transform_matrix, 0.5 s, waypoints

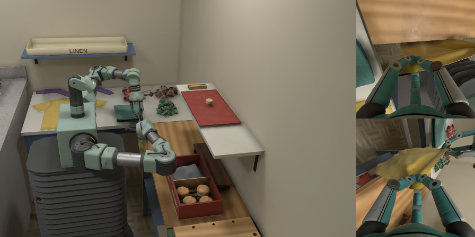R 360 111 134, 9 79 -61, 66 41 63, 0, tips 0 -6 147, 5 2 148, -4 8 149. L 360 322 136, 10 -26 -96, 48 -83 27, 0, tips 0 5 148, 6 -3 149, -7 -5 148. Base. Camera 127 -1540 1156, 22 85 -49, 97 -22 4
right matrix: -0.745 0.660 0.094 0.360 0.459 0.406 0.790 0.111 0.484 0.632 -0.605 0.134; gripper: 0.000; thumb: 0.000 -0.006 0.147; index: 0.005 0.002 0.148; middle: -0.004 0.008 0.149
left matrix: 0.872 0.480 0.096 0.360 0.488 -0.834 -0.256 0.322 -0.043 0.270 -0.962 0.136; gripper: 0.000; thumb: 0.000 0.005 0.148; index: 0.006 -0.003 0.149; middle: -0.007 -0.005 0.148
base: 0.000 0.000 0.000

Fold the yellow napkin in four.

right matrix: -0.745 0.661 0.094 0.371 0.460 0.406 0.790 0.110 0.484 0.631 -0.606 0.126; gripper: 0.034; thumb: 0.000 0.018 0.132; index: -0.025 -0.015 0.122; middle: 0.024 -0.014 0.123
left matrix: 0.872 0.480 0.095 0.372 0.487 -0.835 -0.257 0.322 -0.043 0.270 -0.962 0.129; gripper: 0.034; thumb: 0.000 -0.020 0.132; index: -0.025 0.015 0.123; middle: 0.023 0.014 0.124
